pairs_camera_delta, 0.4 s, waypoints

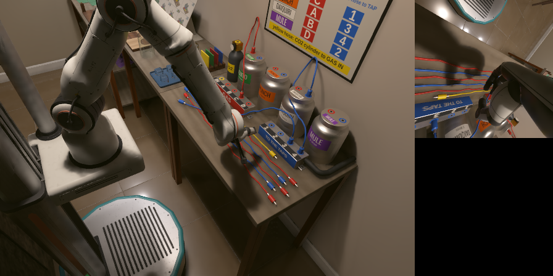R 150 -16 1071, 69 -11 72, -69 21 69, 13, tips 24 42 155, 25 91 157, 9 62 105, -14 57 94, -30 56 84. Base. Camera 866, 2 -69 -72

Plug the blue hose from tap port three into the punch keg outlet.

position x=-36 y=-30 z=+27 rotation rx=-17.3 ry=-11.4 rz=-30.1 grip=-1 thumb thumb_x=+0 thumb_y=+0 thumb_z=+0 index index_x=+0 index_y=+0 index_z=+0 middle middle_x=+0 middle_y=+0 middle_z=-1 ring ring_x=+0 ring_y=+0 ring_z=+0 little little_x=+0 little_y=+0 little_z=+0 | base forward=+0 left=+0 turn_left=+0.0
